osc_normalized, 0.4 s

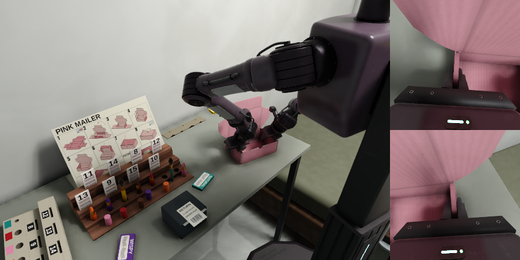R 459 -103 810, 59 -1 -81, -4 -100 -2, 10. L 461 97 807, 54 -1 -84, -2 -100 0, 9. Base. Camera -391 720 1606, 74 -38 -55, -46 -89 -1

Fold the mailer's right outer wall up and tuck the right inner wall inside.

[0.005, 0.003, 0.056, -0.006, 0.095, -0.016, 0.64, 0.003, -0.001, 0.027, 0.003, 0.002, 0.012, 0.65, 0.000, 0.000, 0.000]
